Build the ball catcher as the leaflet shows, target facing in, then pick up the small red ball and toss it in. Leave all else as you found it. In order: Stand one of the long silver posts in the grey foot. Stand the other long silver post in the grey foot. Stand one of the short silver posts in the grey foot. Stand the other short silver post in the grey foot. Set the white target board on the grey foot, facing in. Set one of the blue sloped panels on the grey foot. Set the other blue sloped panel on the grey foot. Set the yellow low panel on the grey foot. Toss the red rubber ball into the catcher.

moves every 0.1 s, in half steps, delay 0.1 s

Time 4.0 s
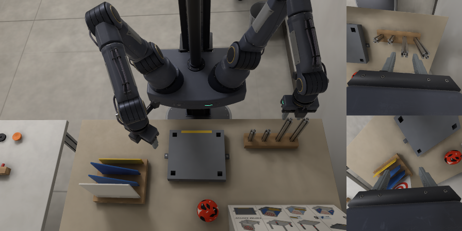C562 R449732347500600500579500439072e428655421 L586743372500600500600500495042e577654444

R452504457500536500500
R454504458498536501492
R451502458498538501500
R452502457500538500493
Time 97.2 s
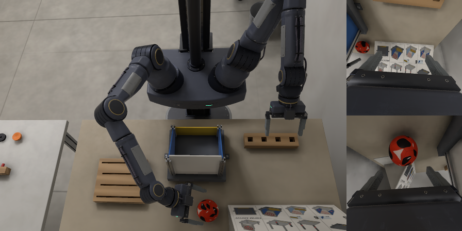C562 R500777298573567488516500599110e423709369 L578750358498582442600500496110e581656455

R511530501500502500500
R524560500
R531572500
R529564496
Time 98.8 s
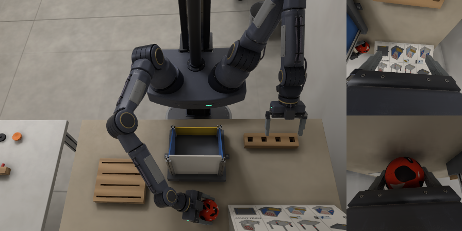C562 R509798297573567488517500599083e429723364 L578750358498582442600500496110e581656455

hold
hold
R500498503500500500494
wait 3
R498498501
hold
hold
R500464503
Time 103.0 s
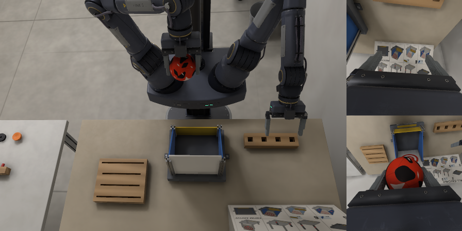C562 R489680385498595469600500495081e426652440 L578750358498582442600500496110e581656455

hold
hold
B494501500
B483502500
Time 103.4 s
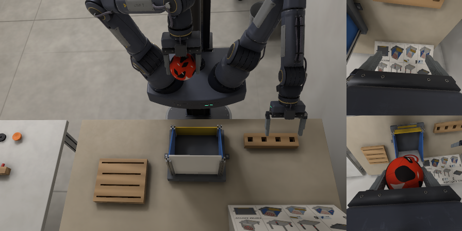C562 R489680385498595469600500495081e427652440 L578751358498582443600500496110e581656456

R501498507 B470503500
B460505500
B451506501
B444506501
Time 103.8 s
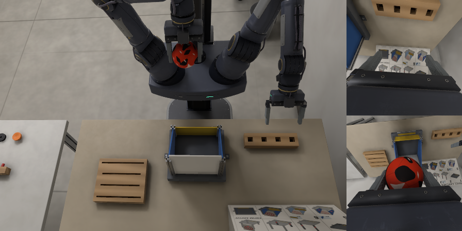C562 R492680402498595469600500496081e429652457 L581750375498582442600500496110e584657473

B438507500
B437507500
B437507501
B439507501
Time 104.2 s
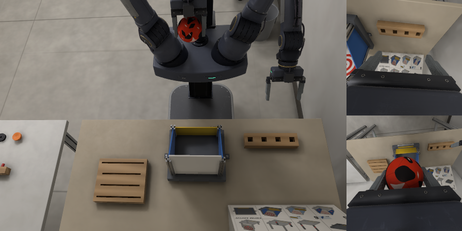C562 R496680429498595469600500496081e434652483 L586750402498582442600500496110e588656499

B443507500
B451506500
B461505500
B472503500
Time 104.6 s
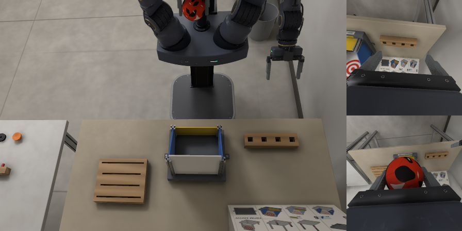C562 R500680453498595469600500496081e437652505 L590750426498582442600500496110e592656521

B482502500
hold
hold
hold
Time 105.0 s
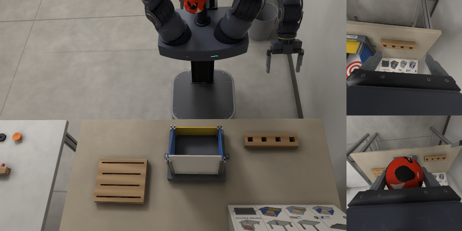C562 R501680455498595469600500496081e438652509 L590750428498582442600500496110e592656525

hold
hold
hold
hold
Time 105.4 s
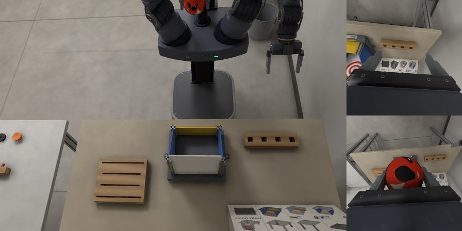C562 R501680455498595469600500496081e438652509 L590750428498582442600500496110e592656525

R491466355463500500500
R482434209428502502529
R476436156416502504500
R481452187420500505500
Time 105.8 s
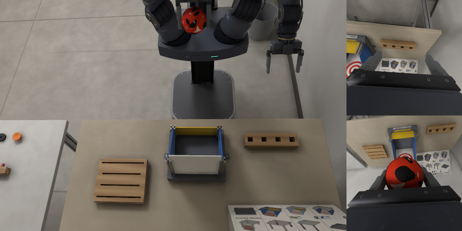C562 R498670407497576435600499495088e447652496 L590750428498582442600500496110e592656525

R481470242430500505500
R486490306444500503500
R490514366460498503500
R495532415474498501500
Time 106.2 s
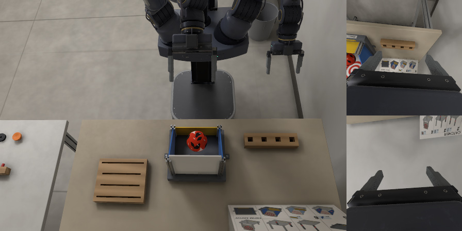C562 R495668362495545411600501495110e456657479 L590751428498582442600500496110e592656525

R496526456484498500500
hold
R498498501
hold
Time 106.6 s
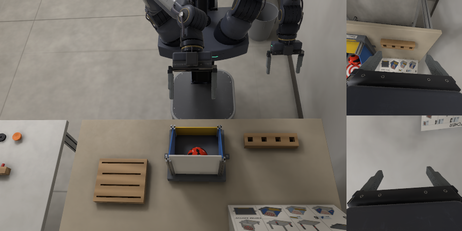C562 R495672356496539408600500496110e457659476 L590750428498582442600500496110e592656525

hold
R495514528509502498500
R491530558519502497500
R490542580526500499500
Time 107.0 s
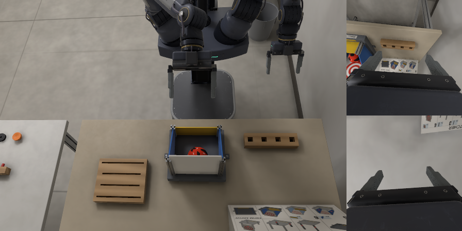C562 R495675361495545411600500495110e455657479 L590751428498582442600500496110e592656525

R488550590531500500500
R488554597533500498500
R488554600534500497500
R488552597534500497500
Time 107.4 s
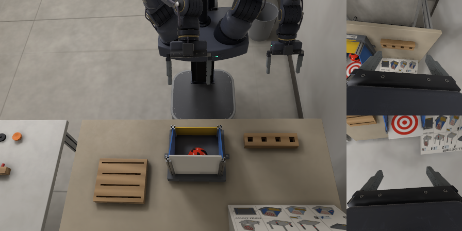C562 R492687382496564423600500495110e448654489 L590750428498582442600500496110e592656525

R488554597536500498500
R488554597534500500500
R488554603536500498500
R488548597533500498500
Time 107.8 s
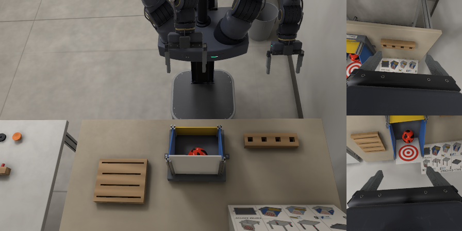C562 R490698402497581442600500495110e442653497 L590750428498582442600500496110e592656525

R490546590530500498500
R492534570524500498500
R495522546517500498500
R497512524
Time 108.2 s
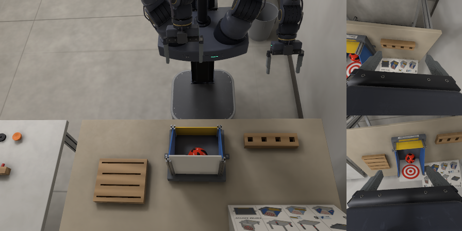C562 R488706417498590456600500495110e439653502 L590750428498582442600500496110e592656525

hold
hold
hold
R498498501
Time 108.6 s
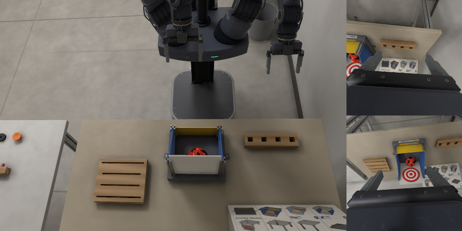C562 R488707418498590457600500495110e439653502 L590750428498582442600500496110e592656525

hold
hold
hold
hold
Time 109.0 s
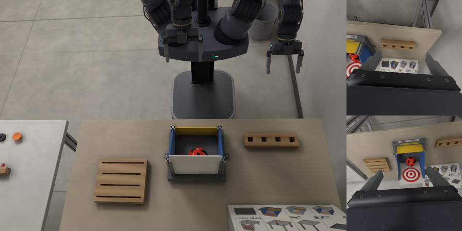C562 R488707418498590457600500495110e439653502 L590750428498582442600500496110e592656525

hold
hold
hold
hold
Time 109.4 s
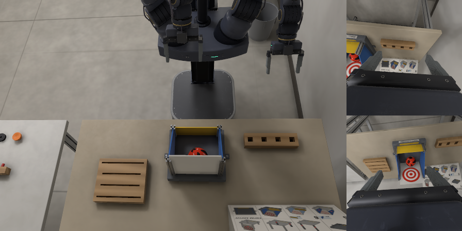C562 R488707418498590457600500495110e439653502 L590750428498582442600500496110e592656525

done
